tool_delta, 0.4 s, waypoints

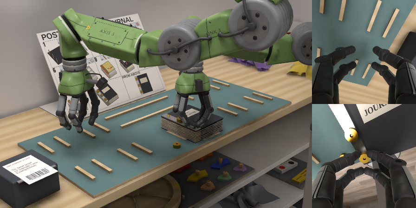R 95 561 1213, 3 99 -11, 95 1 32, 11, tips 17 -14 146, 18 13 145, -18 6 141, -18 -7 141. L -209 516 1132, 0 100 0, -48 0 -88, 32, tips 18 24 147, 18 -24 146, -18 -24 147, -18 24 146. Base. Camera 626, -1 38 92, 100 2 0

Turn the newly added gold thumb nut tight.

R500500501500500501507t500496500i500504500m500507501r500493501 L500500500500500500500t500499500i500499501m500500500r500499500 B500500500
